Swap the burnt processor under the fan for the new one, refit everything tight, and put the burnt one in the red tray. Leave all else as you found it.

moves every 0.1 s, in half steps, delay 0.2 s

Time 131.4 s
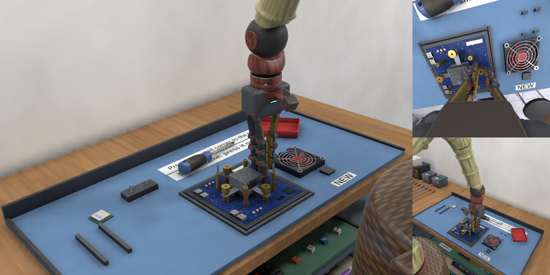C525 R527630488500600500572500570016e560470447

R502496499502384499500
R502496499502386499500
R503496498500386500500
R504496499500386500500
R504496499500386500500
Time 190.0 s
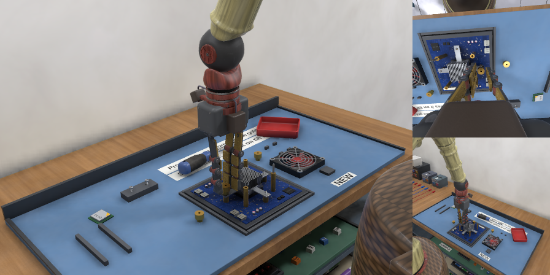C525 R505630469500600500424500435024e548471436

Re480498513
hold
hold
hold
R502496499500500500500
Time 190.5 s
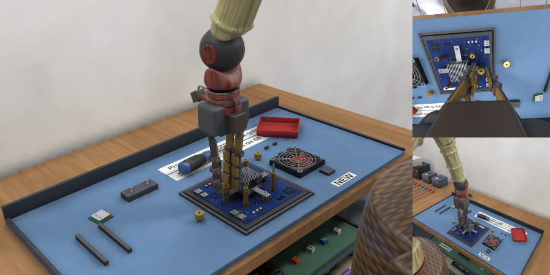C525 R505630469500600500423500436024e547470437

hold
R502498499500524500500
R502498499500570500500
R502496499500602500500
R503496500500612500500
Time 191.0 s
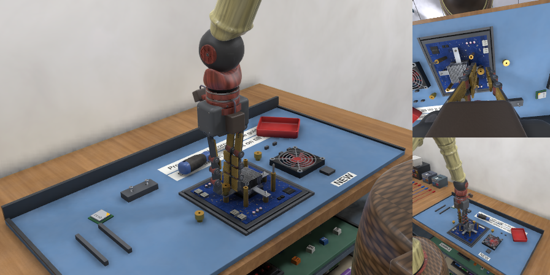C525 R505630469500600500411500455024e547470437

R503496500498614501500
R503498500498614501500
R503498500500614500500
R503496500500614500500
R503496500500614500500
